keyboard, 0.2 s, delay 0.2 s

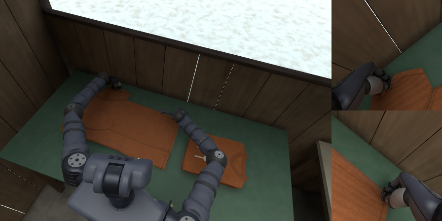R 153 1062 725, 0 100 3, 30 -3 95, 0, tips 15 39 125, 22 52 126, 4 49 126, -13 47 122, -28 49 109. L -269 1061 972, 1 100 2, -35 2 -94, 0, tips 16 -43 125, 23 -55 127, 5 -50 126, -13 -47 122, -28 -49 109. Base. Camera 1078, 6 80 60, 100 -7 0

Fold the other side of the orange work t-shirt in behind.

R> a1 r4 s2 L> a2 r11 s7
